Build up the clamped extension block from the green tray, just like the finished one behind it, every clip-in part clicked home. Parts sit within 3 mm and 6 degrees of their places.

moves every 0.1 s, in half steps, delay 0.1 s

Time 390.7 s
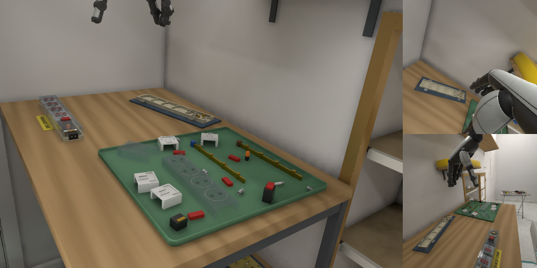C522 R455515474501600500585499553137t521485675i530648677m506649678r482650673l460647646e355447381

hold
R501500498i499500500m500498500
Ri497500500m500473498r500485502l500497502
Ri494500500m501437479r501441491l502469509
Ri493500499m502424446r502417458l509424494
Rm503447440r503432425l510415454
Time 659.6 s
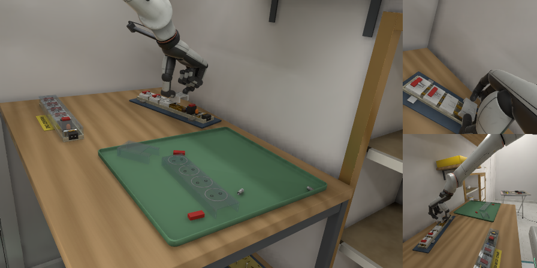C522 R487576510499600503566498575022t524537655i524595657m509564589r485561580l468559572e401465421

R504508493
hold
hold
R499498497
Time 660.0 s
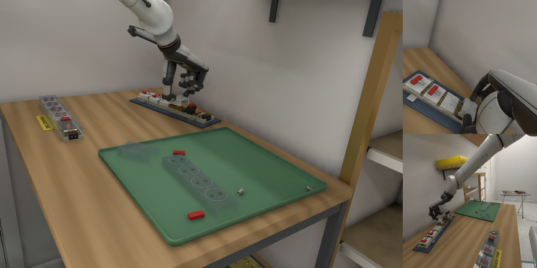C522 R488577510499600504565497576022t524537655i524595657m509564589r485561580l468559572e401466421

hold
hold
R498500499
R497504501501498503500
R497508501
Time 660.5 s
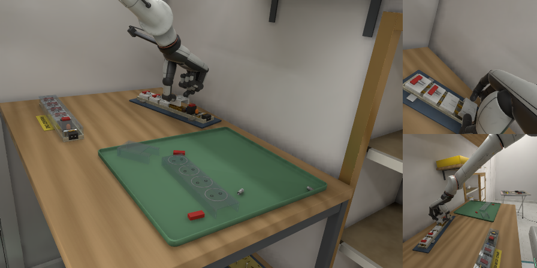C522 R488578510498600504565498576022t524537655i524595657m509564589r485561580l468559572e402466421

R497508501
R498508499
R499508497
R503506495
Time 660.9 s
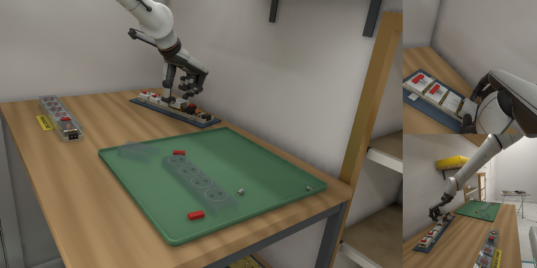C522 R488580510498600504565498576022t524537655i524595657m509564589r485561580l468559572e403467421

R503504495
R502502497
R498504499
R498506499
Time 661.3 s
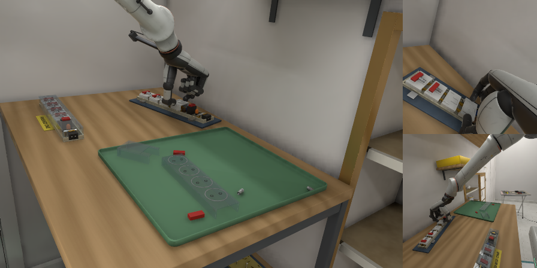C522 R488581510498600504565498576022t524537655i524595657m509564589r485561580l468559572e403467422

R498506499
R500504500
R498504499
hold
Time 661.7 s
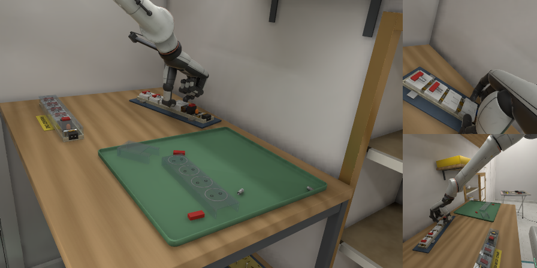C522 R488582510498600505565498576022t524536655i524595656m509564589r485561580l468559572e403467422

hold
R498500499
R498496499
R498492499
R497492501
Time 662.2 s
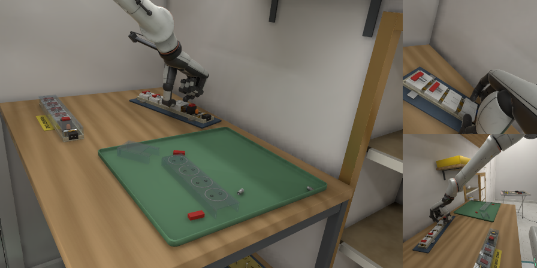C522 R488581510498600504565498576022t524536655i524595656m509564589r485561580l468559572e403467422

R496492502
R495494501
hold
R500500496
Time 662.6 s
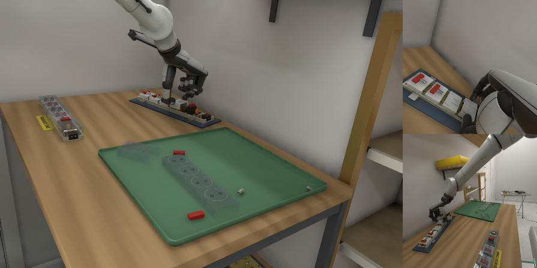C522 R487580510498600504565498576022t524536655i524595657m509564589r485561580l468559572e403467422

hold
R502502497
R502502497
R501504498
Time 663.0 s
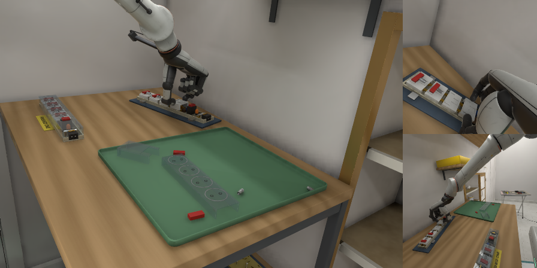C522 R488581510498600504565498576022t524536655i524595656m509564589r485561580l468559572e403467422

R499504497
R498506499
hold
R498504499
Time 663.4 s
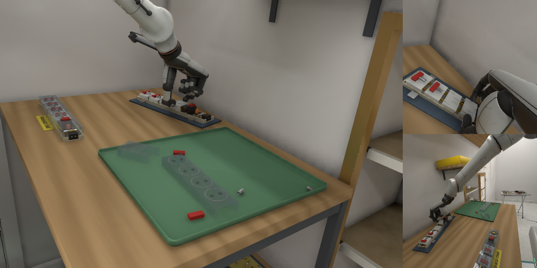C522 R488582510498600505565498576022t524536655i524595656m509564589r485561580l468559572e403467422

hold
hold
R498504499501500503500
R498506499
R499510497
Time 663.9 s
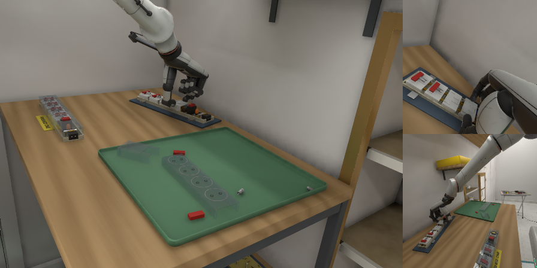C522 R488582510497600505565498576022t524536655i524595656m509564589r485561580l468559572e404467422

R498512499
R498514499i502488496
R497518498
R497520498
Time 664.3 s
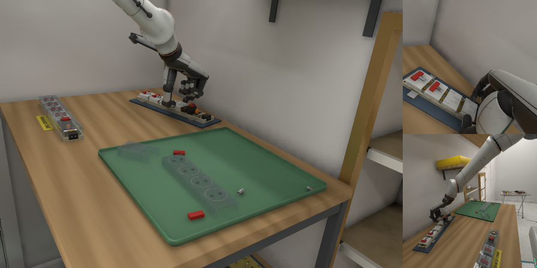C522 R488583510497600505565498576022t524536655i524595656m509564589r485561580l468559572e404467422

R497520498
hold
Rt501515496i502486495
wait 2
R498508496t500508498i501493497
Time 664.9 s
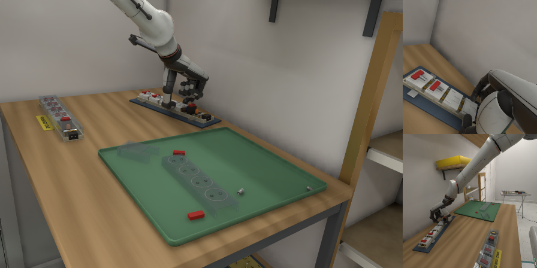C522 R488583510498600505565498576022t524536654i524595656m509564589r485561580l468559572e404468422

R498498496t500501500i500499500
R498496496t500499500i500501500
Rt500498500i500502500
R497492498t500497500i500502500
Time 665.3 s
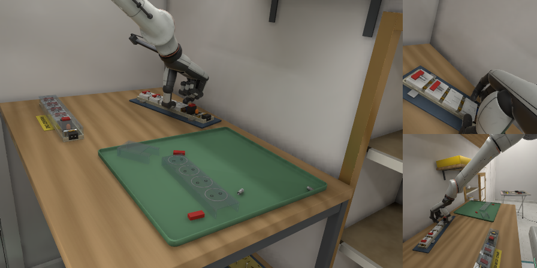C522 R488583510497600505565498576024t524536654i524597656m509564589r485561580l468559572e404467422

R498486499i500502500
R498480499i500502500m500499502r500499501l500499501
R499478497m500499507r500500505l501497504
R499474497m500497511r500498505l502496506
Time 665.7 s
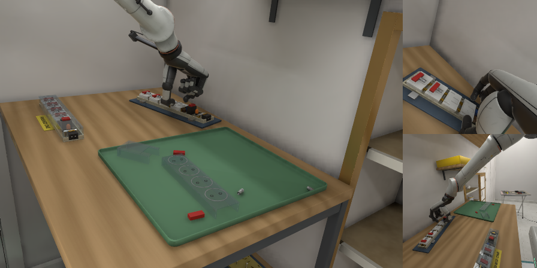C522 R488580509497600505565498576027t524533654i524599657m509564590r485560580l468559573e403467421

R500476500m500498511r500498509l502498507
R500484500m500500508
Rm500501505r500499507l501500503
Rr500500503l501500502
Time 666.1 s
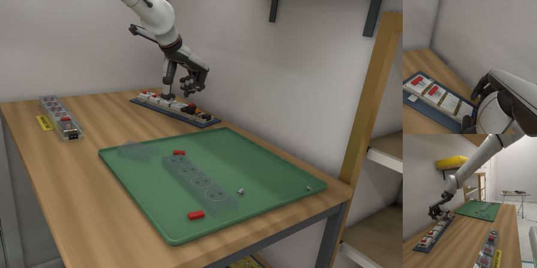C522 R488577510497600505565498576026t524533654i524599657m509562604r485557591l470555581e402466420

Rr500500503l500500503
R500498496t500504501i500497500l500500503
R503498488500504500500t500510500i500492500
R505496475500508500500t500513500i501488500
